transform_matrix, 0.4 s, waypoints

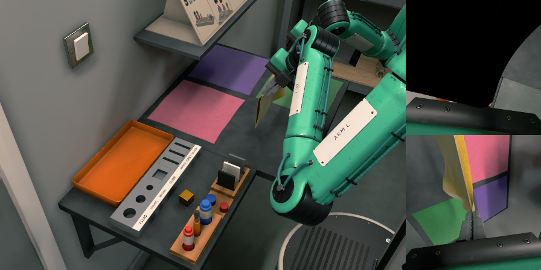R 425 -106 234, 49 -20 -85, 87 0 50, 3. L 424 87 238, 50 -2 -86, -86 1 -50, 2. Base. Camera 173 987 947, 32 -65 -69, -89 -46 2
right matrix: 0.099 0.868 0.487 0.425 0.980 0.001 -0.201 -0.106 -0.175 0.497 -0.850 0.234; gripper: 0.003
left matrix: -0.021 -0.863 0.504 0.424 -1.000 0.014 -0.018 0.087 0.008 -0.504 -0.863 0.238; gripper: 0.002
base: 0.000 0.000 0.000

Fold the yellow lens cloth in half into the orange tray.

right matrix: 0.100 0.868 0.487 0.425 0.979 0.001 -0.203 -0.106 -0.176 0.497 -0.850 0.234; gripper: 0.004
left matrix: -0.020 -0.863 0.505 0.424 -1.000 0.014 -0.016 0.088 0.007 -0.505 -0.863 0.238; gripper: 0.000
